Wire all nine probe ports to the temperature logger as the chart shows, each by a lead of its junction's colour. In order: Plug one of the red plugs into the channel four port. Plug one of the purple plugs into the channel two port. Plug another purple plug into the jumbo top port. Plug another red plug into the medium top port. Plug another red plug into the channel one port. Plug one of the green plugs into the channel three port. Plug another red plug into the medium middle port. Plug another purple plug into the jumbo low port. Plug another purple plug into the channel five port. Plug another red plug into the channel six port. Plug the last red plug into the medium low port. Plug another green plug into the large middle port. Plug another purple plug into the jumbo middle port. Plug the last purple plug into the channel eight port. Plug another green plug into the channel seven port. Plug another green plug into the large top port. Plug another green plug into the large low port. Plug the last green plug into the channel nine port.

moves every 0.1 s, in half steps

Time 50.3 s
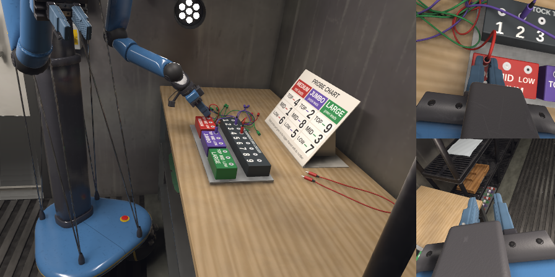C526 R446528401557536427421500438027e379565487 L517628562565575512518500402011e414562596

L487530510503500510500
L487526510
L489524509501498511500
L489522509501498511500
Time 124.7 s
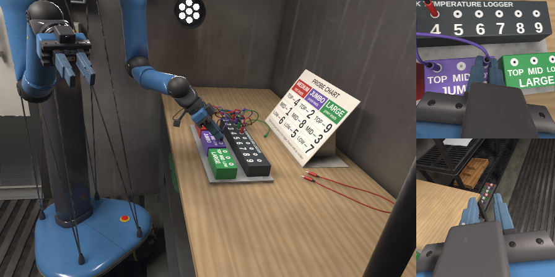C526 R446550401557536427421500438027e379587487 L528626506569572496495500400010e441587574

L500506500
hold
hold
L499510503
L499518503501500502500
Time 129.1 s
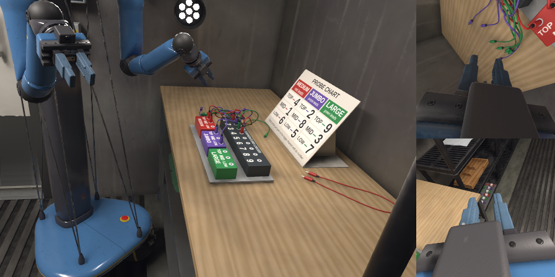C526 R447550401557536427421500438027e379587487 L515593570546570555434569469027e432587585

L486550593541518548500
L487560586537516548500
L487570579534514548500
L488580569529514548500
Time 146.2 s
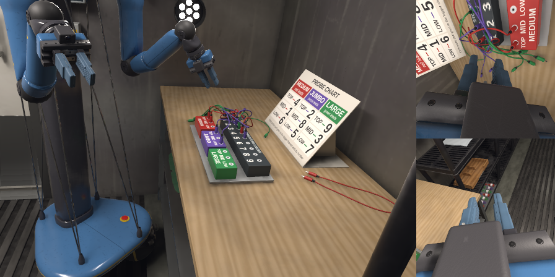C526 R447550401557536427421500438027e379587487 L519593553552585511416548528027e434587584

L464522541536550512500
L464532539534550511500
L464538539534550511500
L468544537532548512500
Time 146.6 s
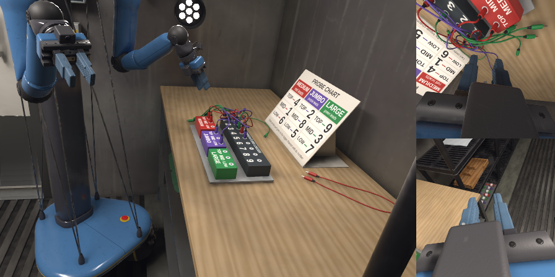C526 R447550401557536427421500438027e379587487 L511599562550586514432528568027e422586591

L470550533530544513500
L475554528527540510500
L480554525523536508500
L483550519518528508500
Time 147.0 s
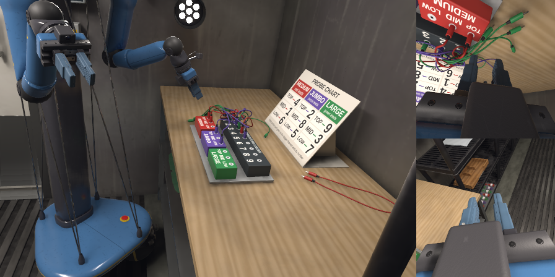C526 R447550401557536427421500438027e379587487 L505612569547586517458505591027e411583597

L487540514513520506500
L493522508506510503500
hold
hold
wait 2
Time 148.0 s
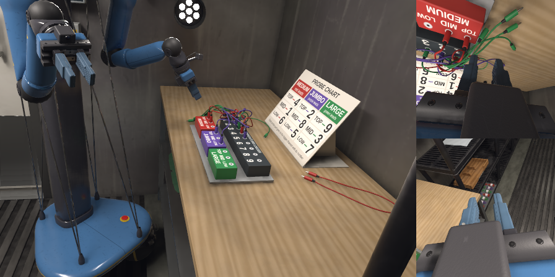C526 R447550401557536427421500438027e379587487 L504612569548586517464501593027e410583597

L542436469485498481500
L559436458479498475500
L570442449474498471500
L576448448472498467500
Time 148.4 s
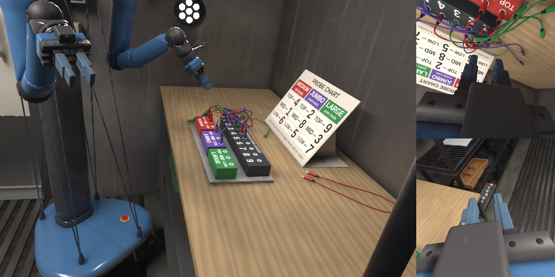C526 R446550401557536427421500438027e379587487 L515598561561579507465519592027e417585593

L573456450474500471500
L566464454477500476500
L556474461482500480500
L547480469488500486500
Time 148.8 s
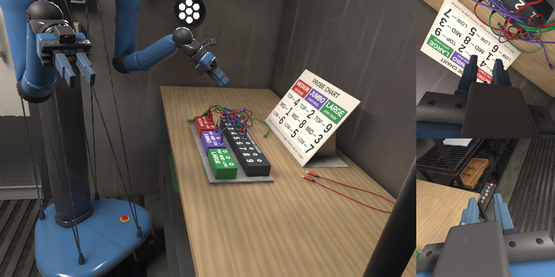C526 R447550401557536427421500438027e379587487 L531589550576564493471544585027e425587589

L535484476491500492500
L525490483494500494500
L513496490
L502498496499500498500
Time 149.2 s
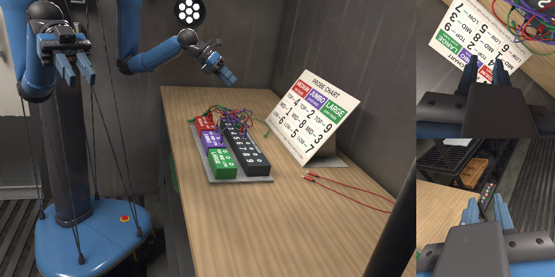C526 R447550401557536427421500438027e379587487 L537586546579561490473549583027e429587586

L500498500
hold
hold
B504496502
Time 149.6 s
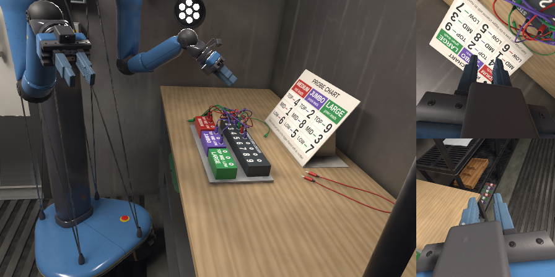C526 R446550401557536427421500438027e379587487 L537586546579560490473549583027e429587586

B510489506
B516482510
B522475513
B528469516
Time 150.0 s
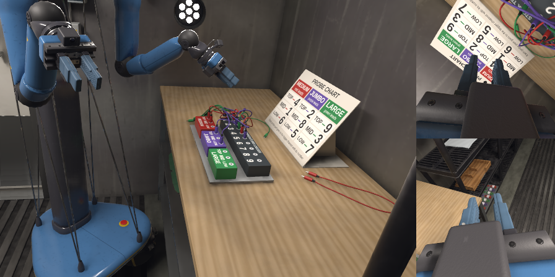C526 R453550392560536429423500436027e382587477 L539586539580560493470549582027e429587578

B533465519
B536463521
B537460522
B537460523
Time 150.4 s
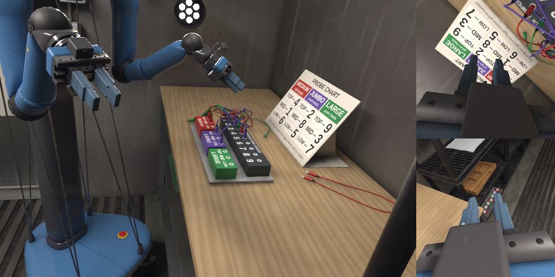C526 R467550373564537433428500431027e390587455 L543586526580560498465549580027e431587558

B537461522
B535463521
B531466519
B526472516
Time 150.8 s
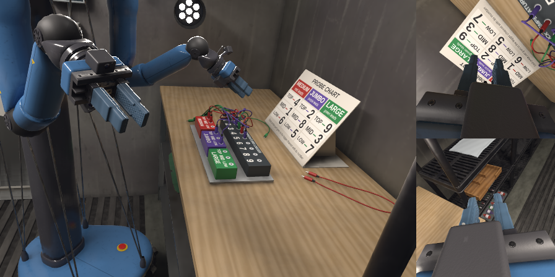C526 R482551356568537437432500426027e400587433 L548586513580560503460549578027e434587539

B520478512
B514484508
B508492505
hold
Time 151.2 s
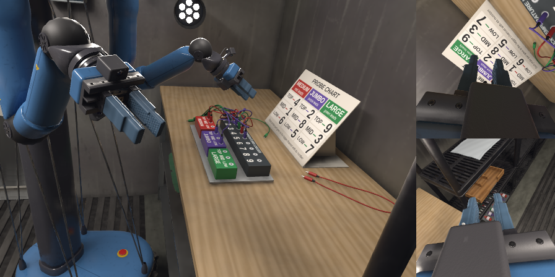C526 R487551351570537439434500425027e405587424 L550586509580560505458549577027e436587530

hold
hold
hold
hold
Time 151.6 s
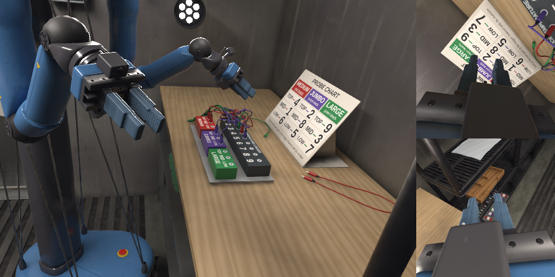C526 R487550352570536438434500425027e405587424 L550586511580560505458549576027e436587531

hold
hold
hold
hold
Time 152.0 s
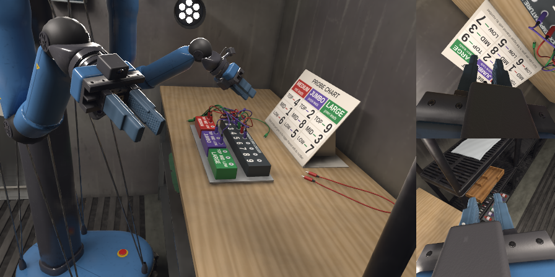C526 R487550351570536438434500425027e405587424 L550586510580560505458549577027e436587530

R498502501 L498504501
R500516500e500516500 L500516500e500516500
R500534500e502534499 L500532500e502534499
R502546499e498544501 L500546500e500544500
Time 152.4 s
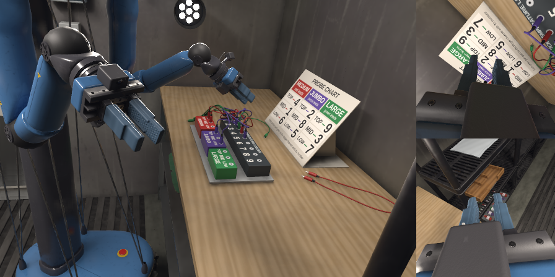C526 R487554352570537438434500425027e404591424 L550590510580560505458549577027e435591531

R502552499e494544506 L502552499e497542502
R500548500e496542505 L500548500e497540502
R498540501e498540501 L498542501e498540501
R498536501e502540499 L498536501e500540500
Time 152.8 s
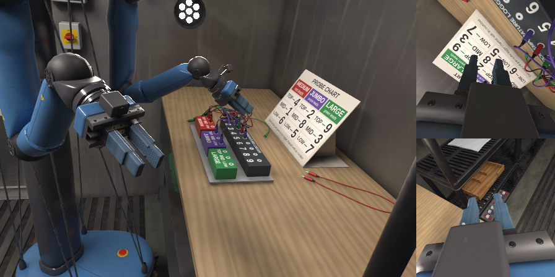C526 R487565351570536438434500425027e403600425 L550601510580560505458549577027e435600531

R500534500e504540495 L500534500e503540498
R500522500e511536491 L500524500e508538498
R500508500
hold
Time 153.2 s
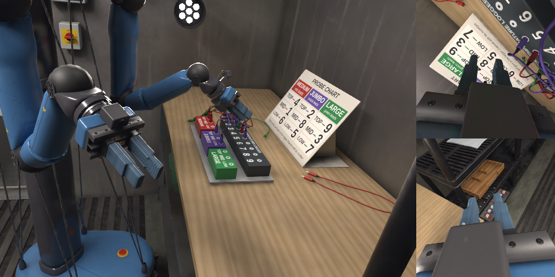C526 R487570351570536438434500425027e405607424 L550606510580560505458549577027e436607530

hold
hold
hold
L512490493496498500500
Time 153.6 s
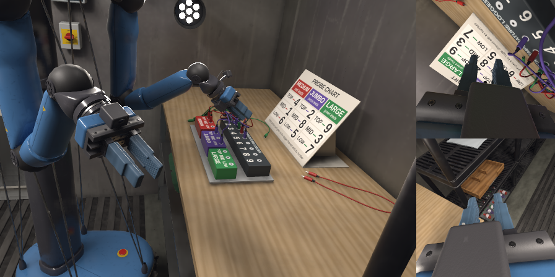C526 R487570352570536438434500425027e405607424 L550606510580560505458549576027e436607530

L526480485489494504500
L538476478482492505500
L549476472476488507500
L559480466467482512500
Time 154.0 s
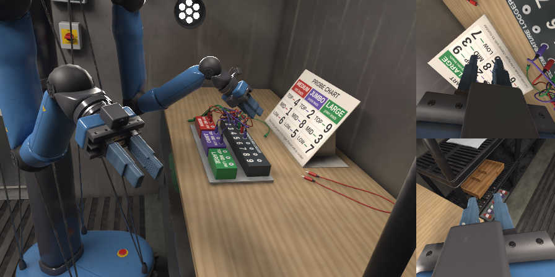C526 R487570352570536438434500425027e405607424 L558601506577563502452557567027e448607526

L566484463462478515500
L571492460456474516500
L570498458453470518500
L569504459454468519500
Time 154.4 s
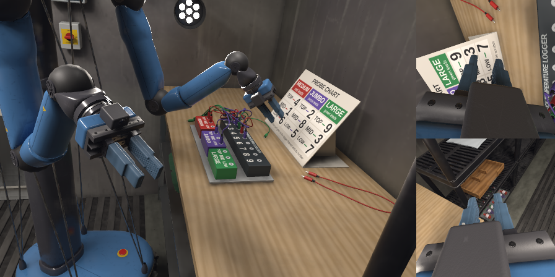C526 R487570351570536438434500425027e405607424 L573599497569572494434567534027e470602520

L565510461455466521500
L564516464455464521500
L562522463455464521500
L558528465456462523500
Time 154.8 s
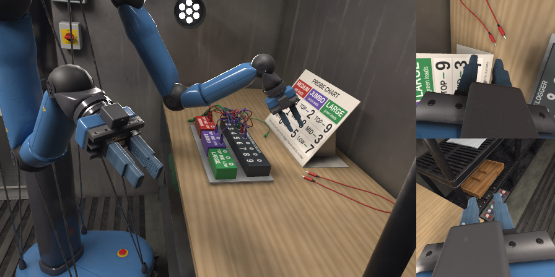C526 R487570352570536438434500425027e405607424 L589604487558580484419557487027e486595516

L555534467458462524500
L551542469461462524500
L546548472464462525500
L539556476467462523500
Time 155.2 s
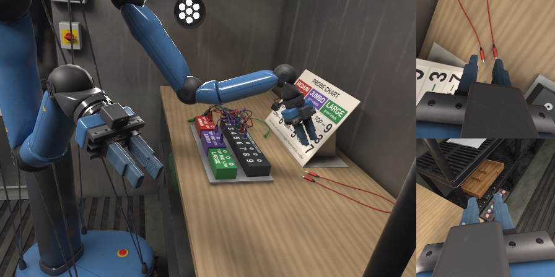C526 R487570352570536438434500425027e405607424 L600613480548585476420531449027e497587514

L534562479471464521500
L527564482472468520500
L520564486476472518500
L511560491483476514500
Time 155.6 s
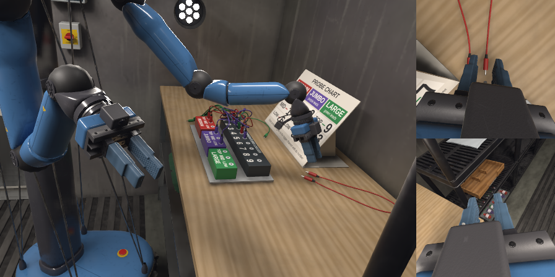C526 R487570352570536438434500425027e405607424 L606626477541586471430510429027e504581513

L507554496487482510500
L503546498492488507500
L502534499495494503500
L499518498
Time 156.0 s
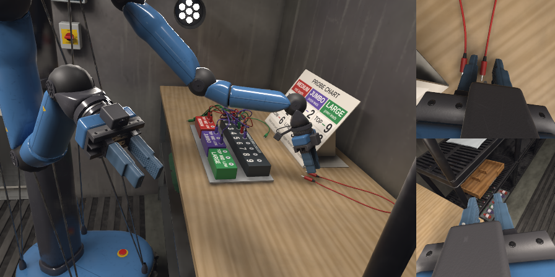C526 R487570351570536438434500425027e405607424 L607636476539587469437500422027e506578513

L498506501500500500500
hold
hold
L500508500500498500500
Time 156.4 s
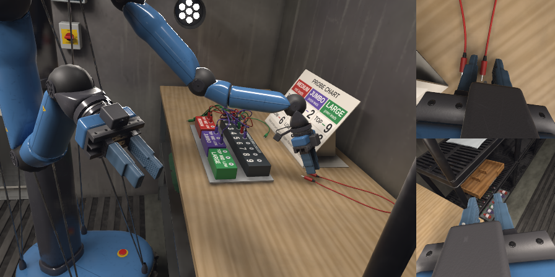C526 R487570352570536438434500425027e405607424 L607636476539587469437500422027e506578513

L500516500
L499522498
L500526500500498500500
L498526501
